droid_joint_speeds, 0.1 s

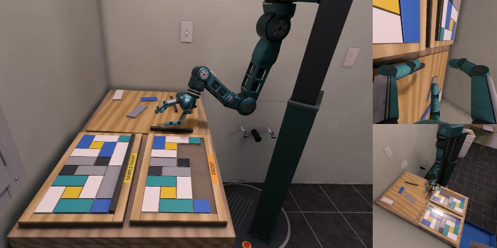R joints -42 4 126 17 -108 31, 391 315 105, 65 53 -54, 66 -6 75, 68, tips 0 -42 152, 37 21 152, -37 21 152. Torso joints 664. Base. Camera -156 1027 565, 45 -75 -49, -84 -54 6

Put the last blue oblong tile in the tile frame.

[0.45, 0.02, -0.05, -0.21, -0.01, -1.15, 0.53, 0.000, 0.000, 0.000, 0.000, 0.000, 0.000, 0.000, 0.000, 0.000, 0.000, 0.000, 0.000, 0.00]
